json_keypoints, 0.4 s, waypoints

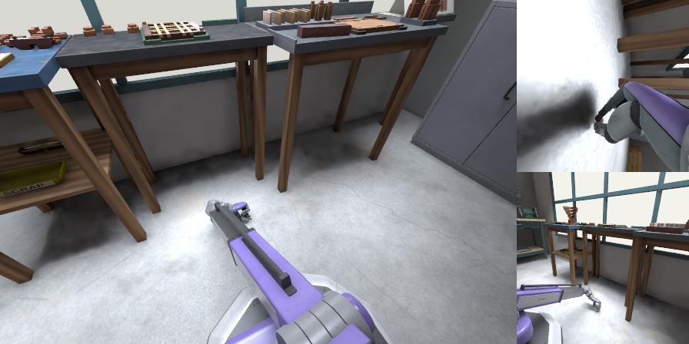R 681 -87 22, -48 -47 -74, 70 -71 0, 0, tips 13 36 122, 16 61 122, 7 32 72, -8 28 66, -17 31 57. Base. Camera 32 137 1002, 67 -30 -68, -41 -91 0
{"arm": {"points": [737.9, -31.0, 110.8, 673.7, -80.1, 21.5, 687.7, -94.4, 21.5], "thumb": [13.3, 36.3, 122.4], "index": [15.9, 61.3, 122.1], "middle": [6.9, 31.8, 72.3], "ring": [-7.7, 28.1, 65.5], "little": [-16.6, 30.9, 57.2]}, "base": [0.0, 0.0, 0.000]}

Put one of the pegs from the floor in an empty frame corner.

{"arm": {"points": [737.9, -30.4, 141.9, 673.7, -80.0, 53.0, 687.8, -94.3, 53.0], "thumb": [14.7, 45.8, 119.3], "index": [16.6, 53.6, 120.4], "middle": [6.8, 32.0, 70.2], "ring": [-8.5, 28.5, 63.0], "little": [-16.6, 30.4, 58.0]}, "base": [-0.6, 0.1, 0.001]}
